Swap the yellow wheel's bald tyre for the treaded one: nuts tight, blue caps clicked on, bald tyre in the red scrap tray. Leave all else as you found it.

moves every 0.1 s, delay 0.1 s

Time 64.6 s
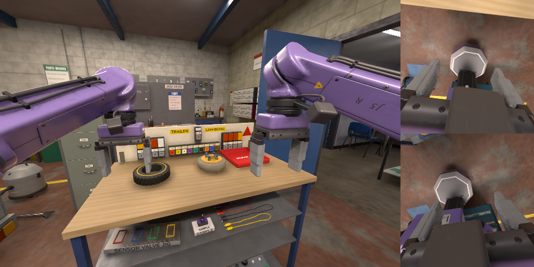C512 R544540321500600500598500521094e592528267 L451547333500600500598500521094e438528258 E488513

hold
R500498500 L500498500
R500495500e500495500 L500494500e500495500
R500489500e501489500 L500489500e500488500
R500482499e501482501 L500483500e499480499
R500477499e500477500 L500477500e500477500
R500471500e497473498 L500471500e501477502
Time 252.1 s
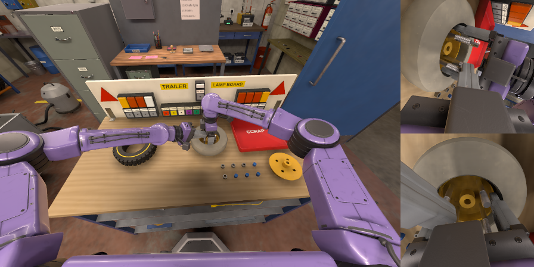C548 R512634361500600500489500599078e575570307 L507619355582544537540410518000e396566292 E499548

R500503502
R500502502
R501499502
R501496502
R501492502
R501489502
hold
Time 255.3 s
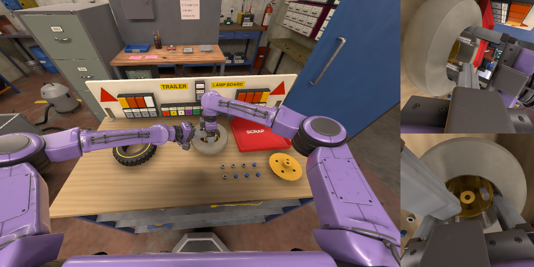C548 R512630361501600505490496599088e578567306 L507619355582543537539410518000e395567292 E499548

R496492498494500501500
R496491499488500500500
R496491500483500500500
R496490499483500500500
R496491498487500501500
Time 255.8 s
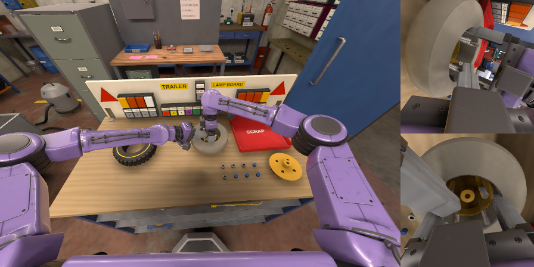C548 R512628361502600501490499599088e575566307 L507619355582543537539410518000e396567292 E499548

R496492497494500501500
R496493495503500502500
R496493494510500502500e519497497
R496492494514500503500e525494495
R497491495514500503500e523495495
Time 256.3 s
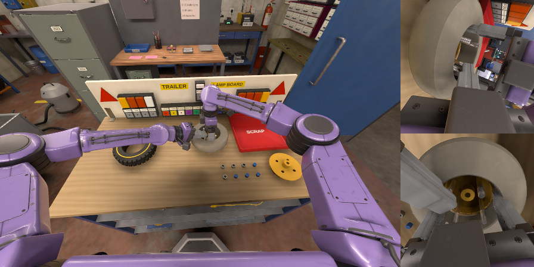C548 R512627361502600497490503599088e574566307 L507619355582543537539410518000e396567292 E499548

R501495499509500502500e516496496
Re507498498
R501498502494500499500
R500497503489500499500
R500497503490500499500
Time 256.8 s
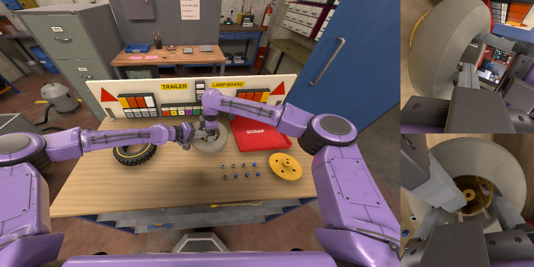C548 R511625360499599510490489599088e579565306 L507619356582543537539410517000e396567293 E499548

hold
hold
R501498502
hold
L501513501
L501507501
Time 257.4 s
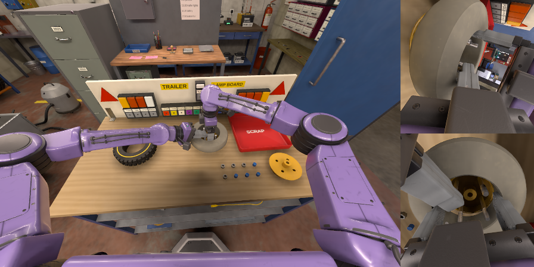C548 R511624360500600500490500599088e576565307 L507619356582543537539410517000e396567293 E499548

L501501500
L499494500
L496487498
L484483492
R500494498 L470484484
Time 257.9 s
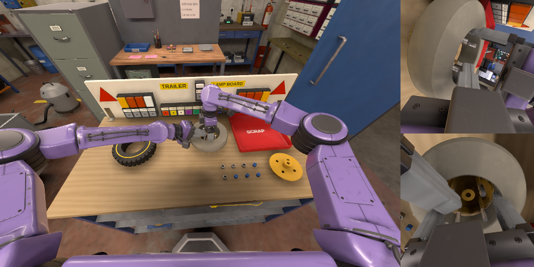C548 R511625359500600500490500599088e575564305 L506616354581545536541411519000e396563291 E499548

R500486498 L454485477
R499476499 L443486474
R499467499 L440488476499501504500
R499462499e498484497 L441492481498503508510e468510454
R501461499e498484497 L444498490496505516507e482502469
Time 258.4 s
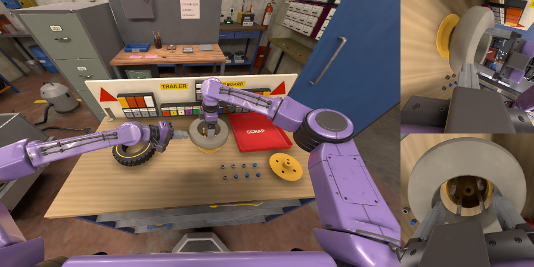C548 R511617360500600500490500599088e575561305 L484610345580548536544412519000e380565274 E499548

R506462501e500485497 L445503497494507523506e493494483
R518469505 L444504503492508528500e500485495
R534477509 L443505505492508530525e504484502
R551486514 L442505505492508530500
R563492518 L443504505492509530512
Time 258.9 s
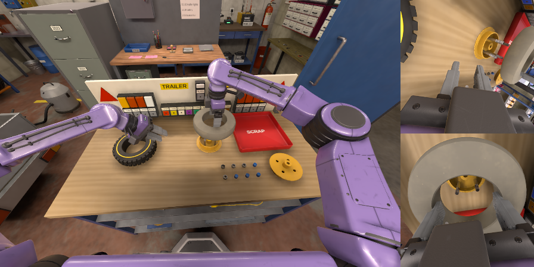C548 R519604362500600500490500599088e578556303 L458612345560577522574436520029e375562266 E499548

R569496520e532506491 L442504505492508530500
R570497520500500500500e529508491 L442504505492508530512
R569497519e525508492 L444505504492508530500
R569497519e520507493 L447507503492508529512
R569496519e516505493 L454513503494507525500
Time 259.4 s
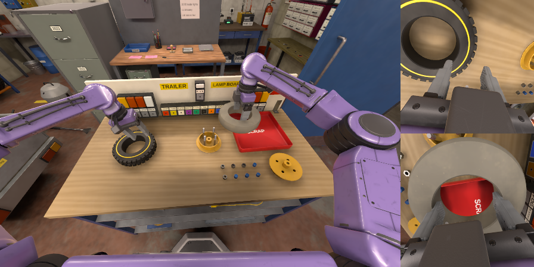C548 R550603371500600500489500599088e591558299 L432614348521597506596478514065e379555270 E499548

R568500519e510507497 L463520503495505519505
R562513517e508513499 L475525502497503511500
R553529515 L486526500
R534547509 L494518500
R517556504 L498509499
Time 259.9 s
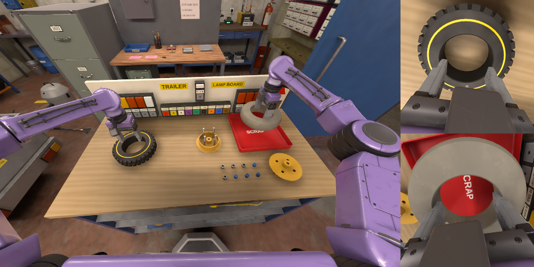C548 R578611379500600500489500599088e596564298 L419624349500600499600500509070e383554275 E499548

R504551500
R499539499
R497524498
R497515498
R498510498
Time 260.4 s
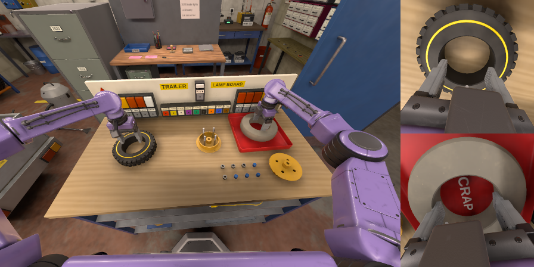C548 R581631380500600500490500599088e598572298 L419625349500600500600500509070e382554275 E499548

R499508499
R498504499
hold
R499502499
hold
hold
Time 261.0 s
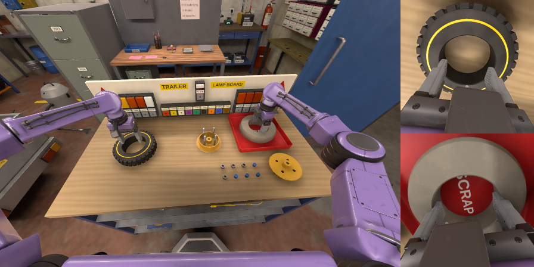C548 R581634381500600501490499599088e598573298 L419625349500600500600500509070e383554275 E499548

R499502499499500500490 L500505500
R499500499499500500490e500504500 L500511500
R500491499499500500490 L500518500
R501478500 L500520501
R501464501 L500519500
R501457501 L500516500e499508502
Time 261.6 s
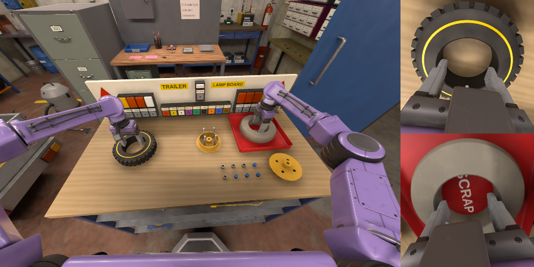C548 R581631380500600500490500599070e598573298 L419630349500600500600500509070e383556276 E499548

R500458501 L500511500
R500465501 L500505500
R500479501
R501491500
R501498500
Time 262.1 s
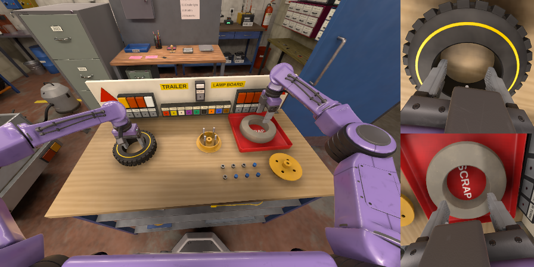C548 R581614381500600500490500599070e597566299 L420635349500600500600500509070e383558277 E499548

hold
hold
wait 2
R500499499
R499499498
hold
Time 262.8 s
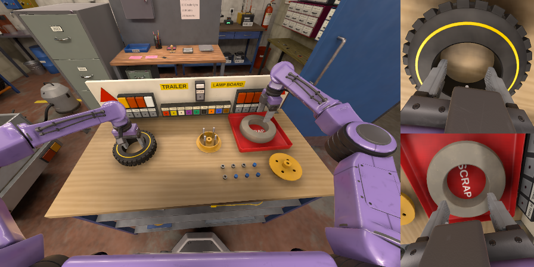C548 R581614381500600500490500599070e596566299 L419635349500600500600500509070e383558277 E499548

hold
hold
L500501500500500500524
hold
L500502500
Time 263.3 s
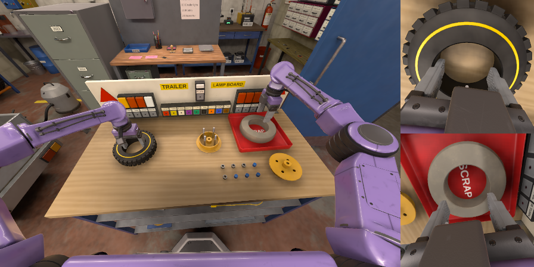C548 R581614381500600500490500599070e597565298 L419635349500600500600500509078e383558277 E499548

L500500500
R500500500 L500490500
L500479499
L500465500
L502456499
L502449499e501485494
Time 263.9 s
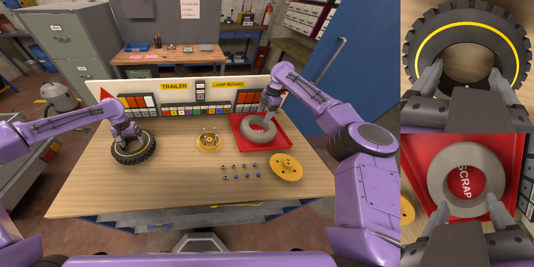C548 R581614380500600499490501599070e597565298 L420630349500600499600500509086e383556275 E499548

L505446500e503484495
L519450503e510482502
L537457505e519478511
L555471507e528479520
L564484508e533483525
